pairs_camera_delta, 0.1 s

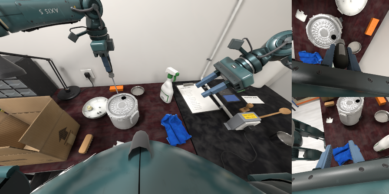R 212 -29 365, -71 51 49, -5 -74 68, 42. L -174 -141 454, 0 67 74, -14 -74 66, 28. Base. Head -2 47. Camera 578, 0 -68 -73

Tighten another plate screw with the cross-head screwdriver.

R: position x=+0 y=+0 z=+1 rotation rx=-0.1 ry=+0.0 rz=+0.0 | L: position x=+0 y=+3 z=+8 rotation rx=-0.2 ry=+10.9 rz=+12.6 grip=-27 | base forward=+0 left=+0 turn_left=+0.0
